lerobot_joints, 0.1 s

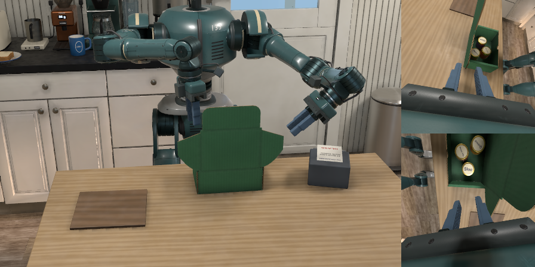R joints 98 18 -88 73 -83 93 -52, 540 -60 1076, 3 7 -100, 96 29 5, 30. L joints 71 30 -38 47 96 -99 -76, 606 220 1059, 0 -75 -67, -100 0 1, 28. Torso joints 426. Base. Camera 1940 -184 1655, -91 9 -41, 11 99 -1
{"right_j1.pos": 98.2, "right_j2.pos": 18.2, "right_j3.pos": -87.5, "right_j4.pos": 72.8, "right_j5.pos": -83.3, "right_j6.pos": 93.0, "right_j7.pos": -51.8, "right_grip.pos": 27, "left_j1.pos": 71.1, "left_j2.pos": 29.9, "left_j3.pos": -37.6, "left_j4.pos": 46.6, "left_j5.pos": 96.3, "left_j6.pos": -99.1, "left_j7.pos": -75.6, "left_grip.pos": 25, "t1.pos": 425.6, "forward.pos": 0.0, "left.pos": 0.0, "turn_left.pos": 0.0}

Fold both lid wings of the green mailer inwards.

{"right_j1.pos": 98.1, "right_j2.pos": 19.4, "right_j3.pos": -85.5, "right_j4.pos": 64.8, "right_j5.pos": -80.8, "right_j6.pos": 93.6, "right_j7.pos": -53.4, "right_grip.pos": 25, "left_j1.pos": 71.1, "left_j2.pos": 29.9, "left_j3.pos": -37.6, "left_j4.pos": 46.6, "left_j5.pos": 96.2, "left_j6.pos": -99.1, "left_j7.pos": -75.6, "left_grip.pos": 25, "t1.pos": 425.6, "forward.pos": -0.1, "left.pos": 0.0, "turn_left.pos": 0.0}
